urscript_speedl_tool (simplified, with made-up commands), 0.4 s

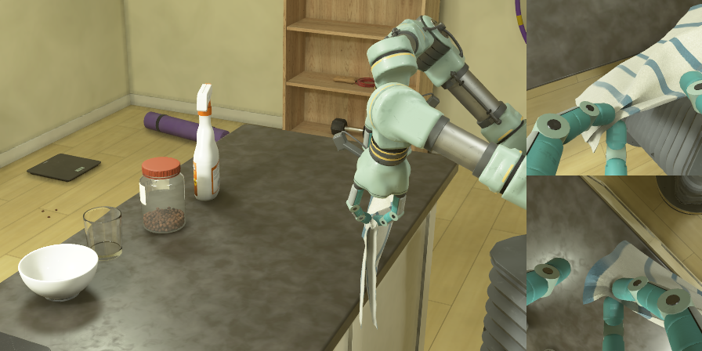R 246 603 1514, 6 94 35, -23 35 -91, 29, tips 0 -50 147, 8 2 146, -8 4 146. L 185 603 1248, -6 92 39, 22 -37 90, 42, tips 0 69 147, 8 -3 146, -8 -2 146. Camera 833, 0 39 92, 100 0 0

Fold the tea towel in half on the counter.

right: speedl(in_tool([0.115, 0.022, -0.013, -0.02, 0.14, 0.37]), a=5)
right: rq_move(231)
right: set_thumb([0.000, 0.000, 0.000])
right: set_index([0.000, 0.000, 0.000])
right: set_middle([0.000, 0.000, 0.000])
left: speedl(in_tool([-0.010, -0.033, -0.018, 0.00, -0.13, 0.33]), a=5)
left: rq_move(207)
left: set_thumb([0.000, 0.000, 0.000])
left: set_index([0.000, 0.000, 0.000])
left: set_middle([0.000, 0.000, 0.000])
